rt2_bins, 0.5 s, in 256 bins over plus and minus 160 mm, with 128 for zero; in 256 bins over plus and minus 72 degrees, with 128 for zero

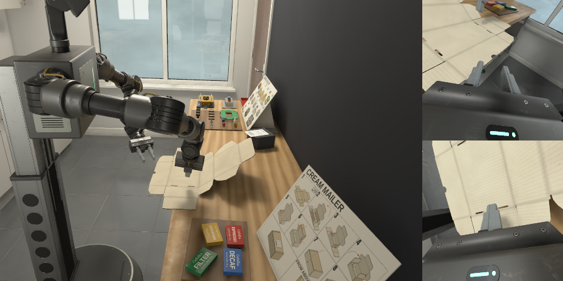R 509 -74 64, -5 46 -88, 98 -17 -14, 0. L 332 123 37, 39 -84 -38, -91 -42 0, 41. Base. Camera 448 -1234 746, 12 90 -41, 99 -11 4

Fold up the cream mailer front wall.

0 124 186 97 122 140 130 254 122 132 85 122 125 129 161 128 128 128
